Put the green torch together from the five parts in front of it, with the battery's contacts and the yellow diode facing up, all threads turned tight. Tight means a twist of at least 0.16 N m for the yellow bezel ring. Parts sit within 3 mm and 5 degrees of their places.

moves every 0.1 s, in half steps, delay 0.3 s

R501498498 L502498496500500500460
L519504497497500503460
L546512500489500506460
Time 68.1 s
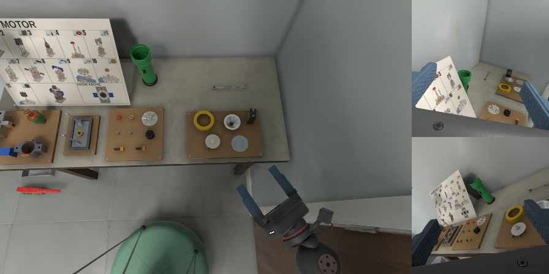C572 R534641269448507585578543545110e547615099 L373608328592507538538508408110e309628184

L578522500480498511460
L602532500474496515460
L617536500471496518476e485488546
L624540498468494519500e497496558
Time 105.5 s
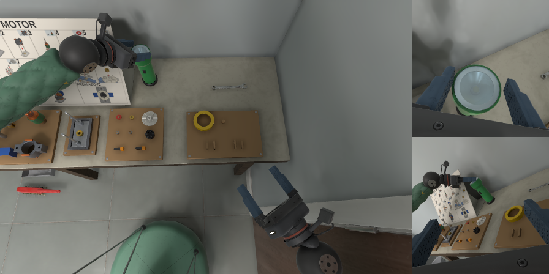C572 R534641269448507585578543545110e547615099 L451655374547564561579500439066e331621256

L593520418461482514500
L587542424461482514500
L583562422461480514500
L574570429463480515500e595514512
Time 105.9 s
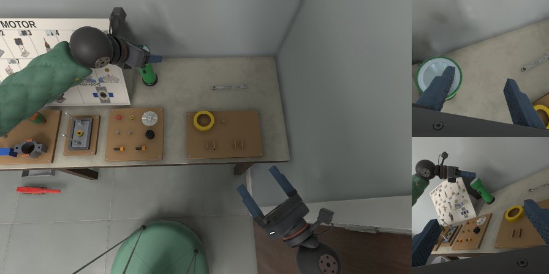C572 R534641269448507585578543545110e547615099 L460650365541574553583494444066e342623259

L574572427465480516500e574484546
L574574429464480517500e574474557
L568574431466480518500e580474553
L564574436469480517500e590488527
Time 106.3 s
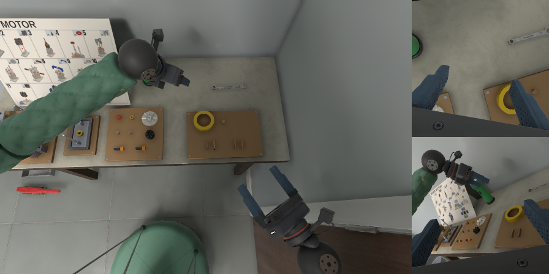C572 R534641269448507585578543545110e547615099 L481663347525591532591489460088e362628261

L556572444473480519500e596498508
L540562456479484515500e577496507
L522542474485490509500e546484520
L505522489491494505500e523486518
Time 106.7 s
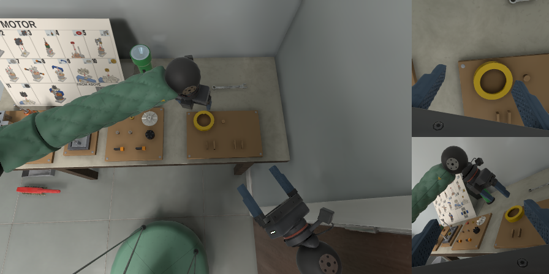C572 R534641269448507585578543545110e547615099 L496679334509599512597494477088e378624270

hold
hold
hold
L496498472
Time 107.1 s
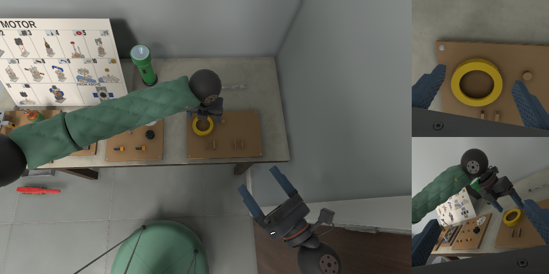C572 R534641269448507585578543545110e547615099 L502690327500600500599500486088e389622272

L492502451
L492518457
L494530478
L498526490
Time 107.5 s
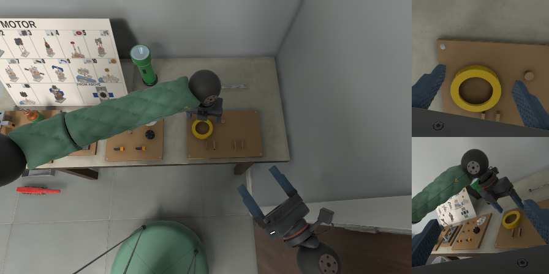C572 R534641269448507585578543545110e547615099 L502690325500600500599500486088e388623272

L499512497
hold
hold
L499498497
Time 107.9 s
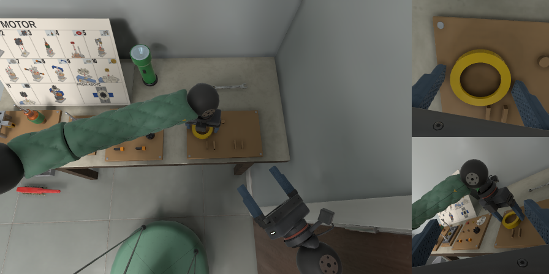C572 R534641269448507585578543545110e547615099 L501695319500600500599500486088e386625269

hold
L497498497500500500482
hold
L498496499
hold
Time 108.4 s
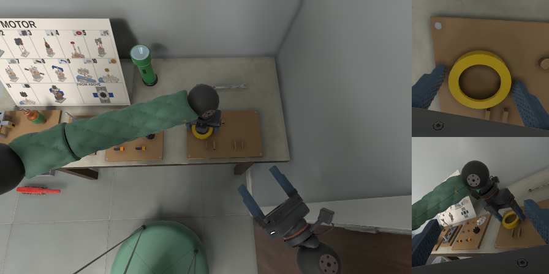C572 R534641269448507585578543545110e547615099 L501696320500600500599500486088e386626268

hold
hold
R495498502502500501462 L499492497500500500494
R484498522504502502500 L499470497
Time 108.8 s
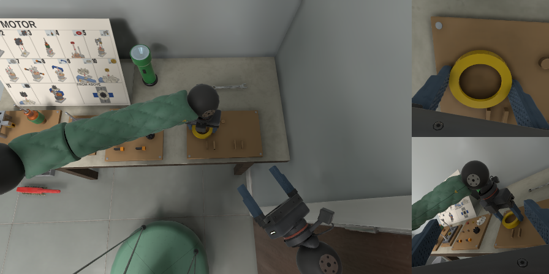C572 R534641269448507585578543545110e547615099 L501696320500600500599500486074e386625269

R473500547510506502500 L496444500
R459504576514510502500 L486428512500498500500
R449508596516512503500 L474422526500492500500
R440510605514512502500 L454422546500484500500
R435514607513512501500 L436422564500478500500e465480520
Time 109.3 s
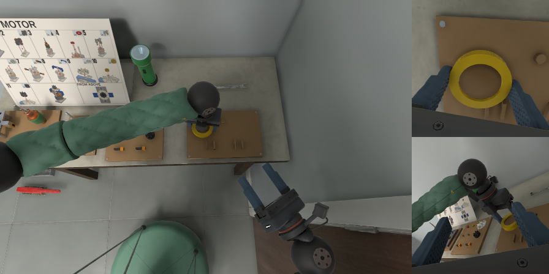C572 R531641274449504586579543545072e544620103 L501690319500600500599500486074e385625270

R431516601509510499500 L428424574500476500500e456468531
R428518598505508498500 L425424575500476500500e448450552
R426522597500508494500 L427422575500476500500e450448551
R424524592498506490500 L427426575500476500500e460462533
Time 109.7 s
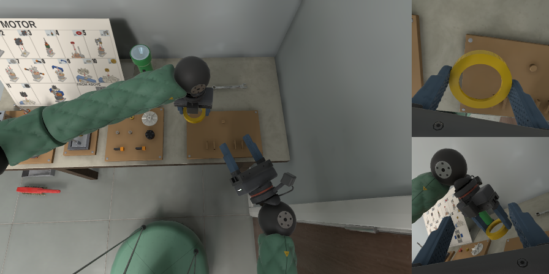C572 R520644296457493590582539542072e528635121 L492674329500600500600500496074e378621274

R419528588495504487500 L424436576500476500500
R415532583493502486500e526524593 L421448579500474500500
R416534575490500483500e541518593 L422472578500476500500
R418536565489498480500e523516588 L429496570500480500500
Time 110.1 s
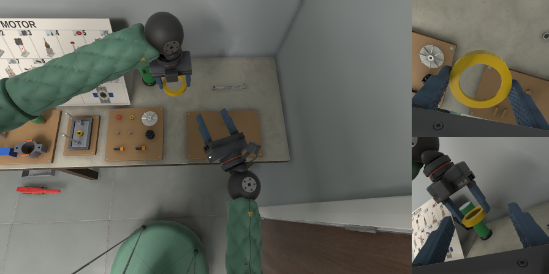C572 R504649317461493592585535539072e520644140 L477659345500600500599500514074e367612283

R418540561489496476500e462518579 L440504559502484501500
R414544559488494473500e393520574 L454504546502488501500
R411550556485490470500 L469502528500492500500
R412556549481488464500 L482500512500496500500
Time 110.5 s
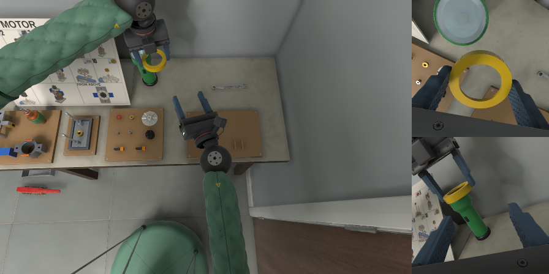C572 R487656334461503592589527536072e525648157 L461653362500600499595500530074e361607286

R424554542483486463500
R444544530486488470500
R469530517491492481500
R485512505496496490500
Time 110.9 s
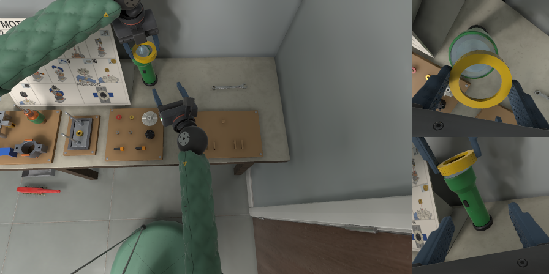C572 R468667346458521588591511540072e503651171 L454655369500600500593500537074e359606286

hold
hold
hold
hold
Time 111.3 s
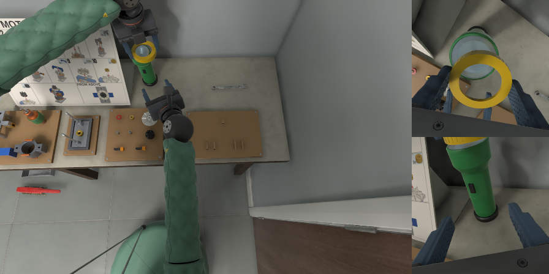C572 R460675351457534584589500546072e494651178 L454655369500600500593500536074e359606286

hold
R503494499 L503498499
R503494497
hold
hold
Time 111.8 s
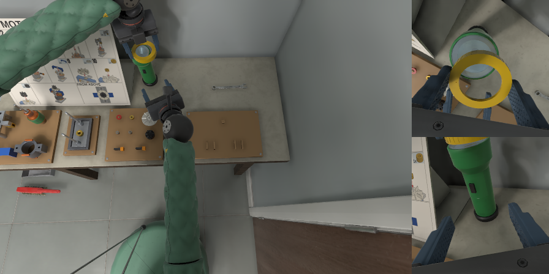C572 R460674350457534584589499546072e494651178 L454655369500600500593500536074e358606286

hold
R490512519
R479530543
R470540561497500501500
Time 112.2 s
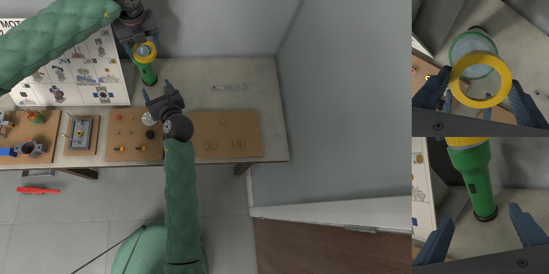C572 R460674350457534584589499546072e494651178 L454655369500600500593500536074e359606286

R468544565
R468536560
R473526554
R476518546
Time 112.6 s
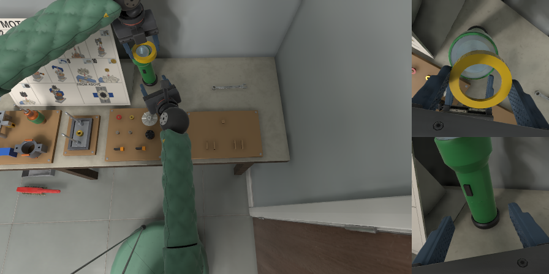C572 R456680358457534584589500546072e493651187 L454655369500600500593500536074e359606286

R481512540
R486508527
R492504514
R498500506
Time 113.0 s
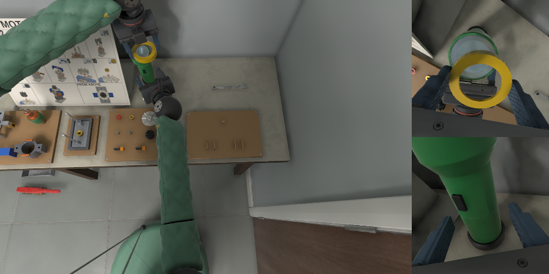C572 R449687372457535583589500546072e492650200 L454655369500600500593500536074e359606286

hold
hold
hold
hold
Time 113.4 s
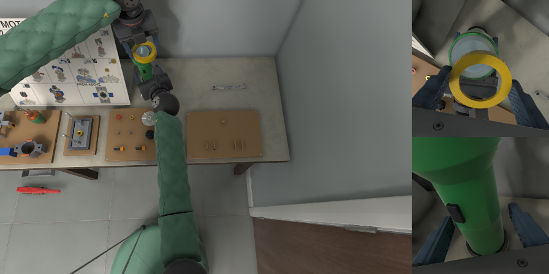C572 R447688375457535583589500546072e491649205 L454655369500600500593500536074e359606286

R501498498500500500464
hold
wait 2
R503496497
R509494493
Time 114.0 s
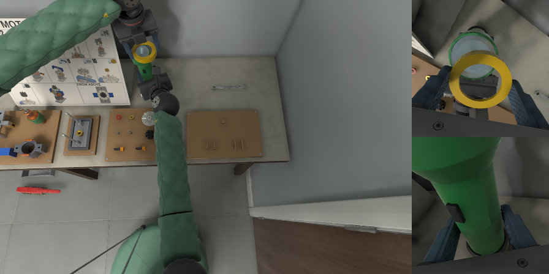C572 R447689375457535583589500546049e491649205 L454655369500600500593500536074e359606286

R516494487
R519492486
R519494486
R518494488
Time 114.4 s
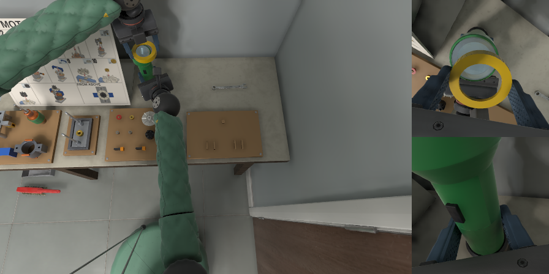C572 R448689375457535583589500546049e491649205 L454655369500600500593500536074e359606286

R515498489
R509498493
R504496495
hold
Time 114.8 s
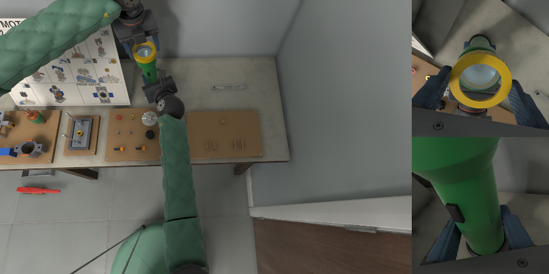C572 R452688372457535583589500546049e494650202 L454655369500600500593500536074e359606286

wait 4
R502494496
hold
hold
hold
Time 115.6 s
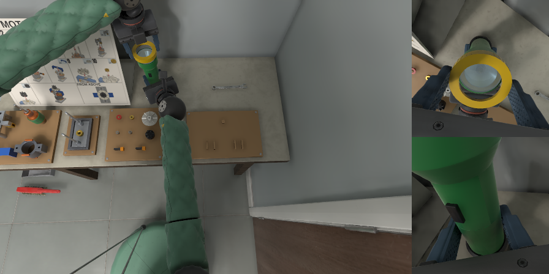C572 R453689372457535583589500546049e495650201 L454655369500600500593500536074e359606286

L502506496
L502514494
L504514495
L503508497
L501506498
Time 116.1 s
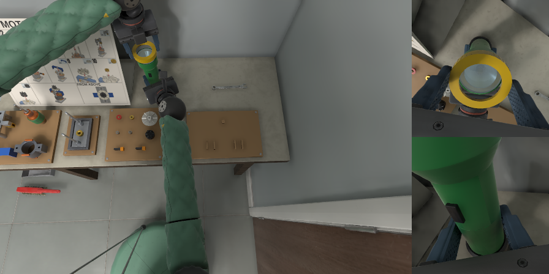C572 R453688371457535583589500546049e495650201 L454655369500600500593500536074e359606286

L501506498
hold
L502500496
hold
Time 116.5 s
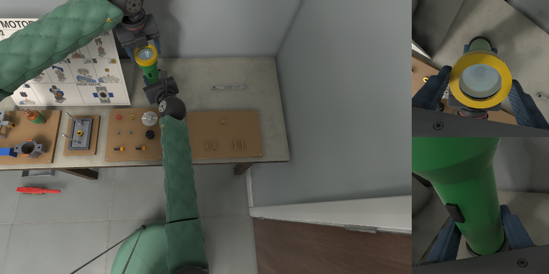C572 R453688371457535583589500546049e495650201 L454658369500600500593500536074e359607286

hold
L501500498500532500500
L501500498500566500500
L501500498500594500500
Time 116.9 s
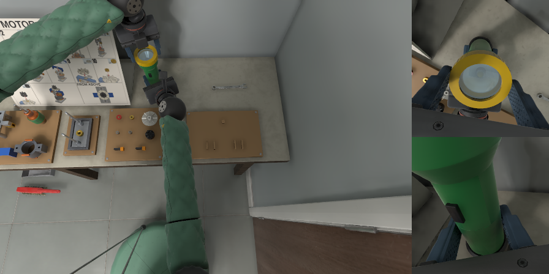C572 R453689371457535583589500546049e495650201 L454659368500600500593500536074e359607285

L502500496500606500500
L502500496500612500500e491462527
L501500498500616500500
L501500498500616500500
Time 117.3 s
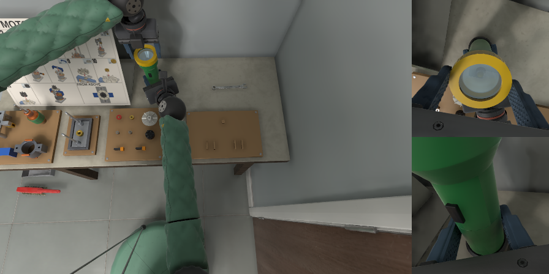C572 R453689371457535583589500546049e495650201 L454659369500600500600500496074e356602289

L502500496500612500500
L502500496502616501500
L501500498500616500500e501468522
L501500498500616500500
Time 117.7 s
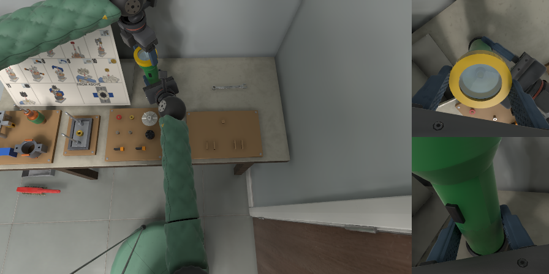C572 R453689372457536583589500546049e494649201 L454659369500600500566500425074e352593294

L501500498500614500500
L502500496500612500500
L502500496502614501500
L503500497502616501500
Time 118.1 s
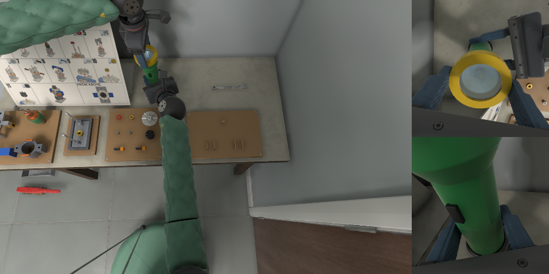C572 R453689371457536583589500546049e494650201 L454659369500600500487500401074e350585299

L503500499500616500500
L503500499500612500500e513478516
L502500496500612500500
L502500496502602501500
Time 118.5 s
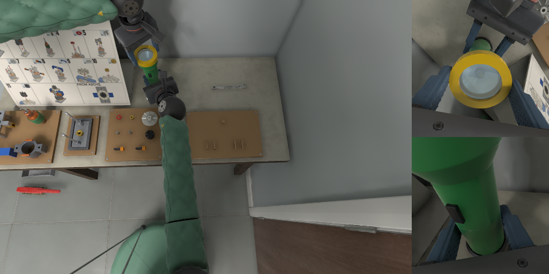C572 R453689371457535583589500546049e495650201 L454659369500600500418500443074e349577303

L501500498500584500510
L501500498500548500500
L501500498500518500500
L503498497
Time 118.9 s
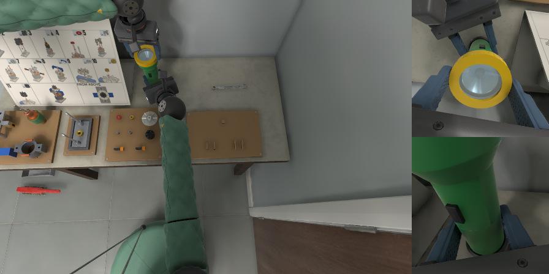C572 R453689371457536583589500546049e494650201 L454659369500600500402500518074e349571307

L503496497502494501500
L503496497502466501500
L502496496500436500500
L502496496500410500500
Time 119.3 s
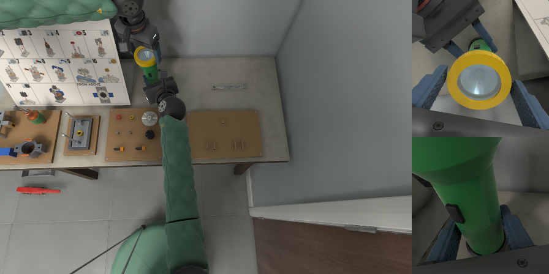C572 R453688372457535583589500546049e495650201 L454660369500600500408500539084e349570307

L501498498500394500500e514536487
L503496499500388500500
L502498496500386500500
L502496496500384500500
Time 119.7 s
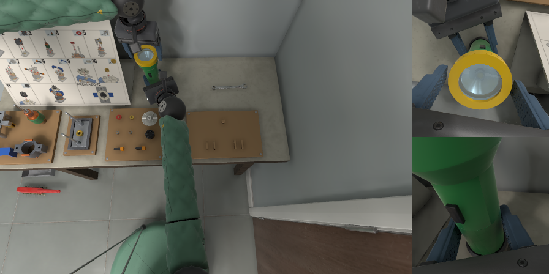C572 R453688371457535583589500546049e495650201 L454660369500600500400500498084e349573306

L502498496500386500500e517542481
L503496499500386500500
L503498497502384501500
L503498499502386501500
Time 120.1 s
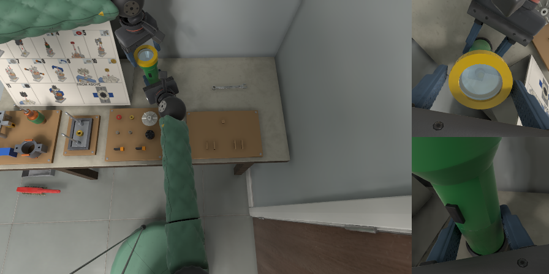C572 R453688371457535583589500546049e495650201 L454660369500600500433500425084e349579302

L502498496500386500500
L501498498500388500500
L501496498500386500500e525544478
L502496496500388500500
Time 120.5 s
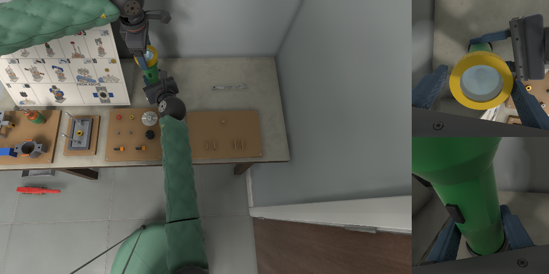C572 R453688371457535583589500546049e495650201 L454659369500600500511500401084e351587298

L502498496500386500500
L503496499502386501500
L501498498501390503500
L502498496500400500500e534540475
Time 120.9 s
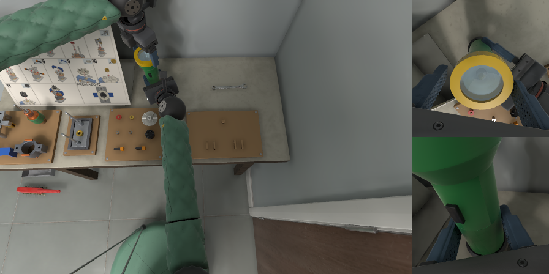C572 R453688371457535583589500546049e495650201 L454660369501600499580499441084e353596293

L502498496500418500486
L503498497500452500500
hold
L500496500502498501500
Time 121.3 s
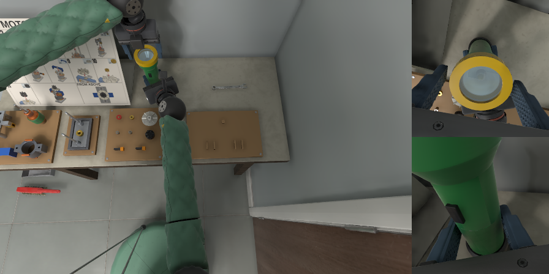C572 R453688371457535583589500546049e495650201 L454659369500600500599500516084e357604287

hold
L501496498
L501496498500500500494
hold
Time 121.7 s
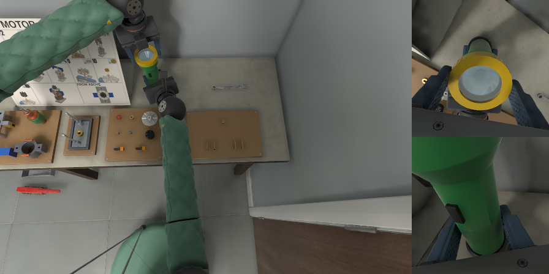C572 R453688371457535583589500546049e495650201 L454660369500600500593500536074e359607285

hold
L501496498499532502500
L501496498499568502500
L501496498500592500500
L502496496502606501500
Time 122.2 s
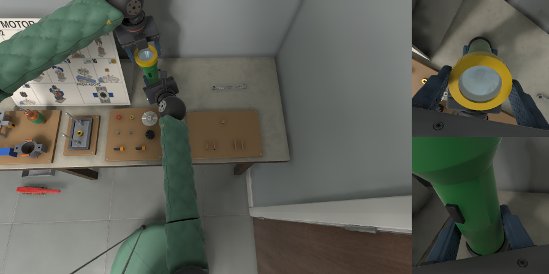C572 R453688371457535583589500546049e495650201 L454660369500600500594500534074e359607285

L502496496502612501500e494460530
L501496498500616500500
L501496498500616500500
L501496498502614501500
